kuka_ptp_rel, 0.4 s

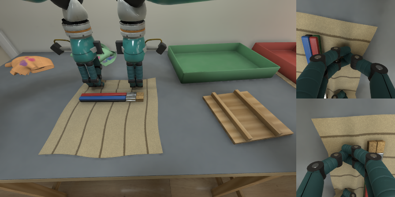R joints 79 11 -70 52 72 -82 -125, 508 36 17, -2 0 -100, -100 -1 2, 0, tips 0 -3 145, 12 1 146, -12 1 146. L joints 75 43 -79 77 -97 74 50, 509 165 15, -3 -1 -100, 100 0 -3, 0, tips 0 5 142, 12 1 144, -12 3 144. Torso joints 486. Base. Head 0 45. Camera 190 0 264, 71 0 -71, 0 -100 0

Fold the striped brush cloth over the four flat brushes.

R: PTP_REL {A1 0.42, A2 0.68, A3 0.40, A4 1.30, A5 0.27, A6 -0.91, A7 0.57}
R: SET_thumb({thumb_x 0.0, thumb_y -0.1, thumb_z 1.0})
L: PTP_REL {A1 0.60, A2 0.50, A3 0.28, A4 0.89, A5 0.43, A6 0.76, A7 0.41}
